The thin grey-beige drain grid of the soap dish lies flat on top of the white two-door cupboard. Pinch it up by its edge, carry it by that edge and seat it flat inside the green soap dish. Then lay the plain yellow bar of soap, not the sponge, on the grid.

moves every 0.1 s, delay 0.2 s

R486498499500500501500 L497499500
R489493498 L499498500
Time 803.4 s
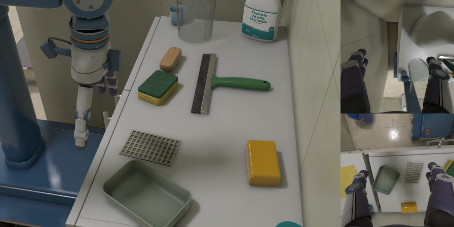C542 R470616382492600500516501599126t500425646i512574647m488574647e392540373 L559609540500600500483500401126t500575645i512426647m488426647e483511552

hold
R486499499
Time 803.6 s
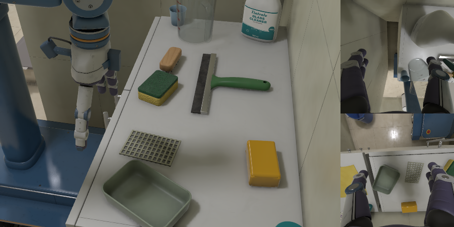C542 R471615382492600500516502599126t500425646i512574647m488574647e392539373 L559609540500600500483500401126t500575645i512426647m488426647e483511552

L497498500
hold
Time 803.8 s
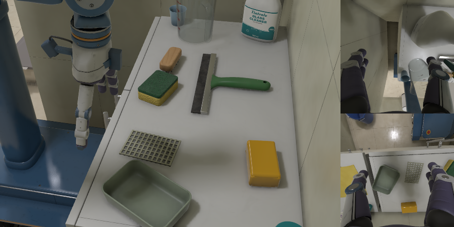C542 R471615382492600500516502599126t500425646i512574647m488574647e393536374 L559609540500600500484500401126t500575645i512426647m488426647e483512552

hold
hold
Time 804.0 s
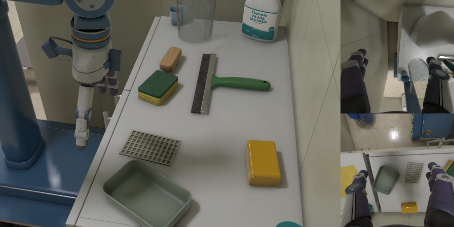C542 R471615382492600500516501599126t500425646i512574647m488574647e393536374 L559609540500600500484500401126t500575645i512426647m488426647e483512553

hold
Rt500501500i500499500m500499500
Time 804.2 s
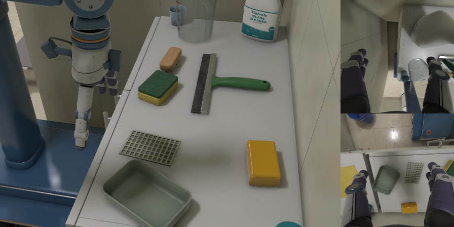C542 R471615382492600500516501599126t500425646i512574647m488574647e393536374 L559609540500600500484500401126t500575645i512426647m488426647e483512552

R486496498t500512500i500488500m500488500
R486495498
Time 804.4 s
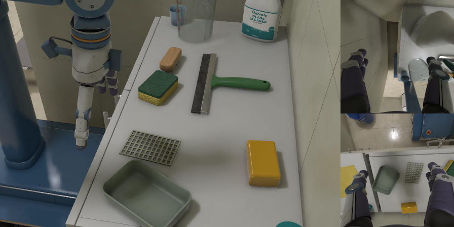C542 R471615382492600500516501599126t500425646i512574647m488574647e393536374 L559609540500600500484500401126t500575645i512426647m488426647e483512552

Rt500511499i500489499m500489499
Rt500507499i500490499m500490499
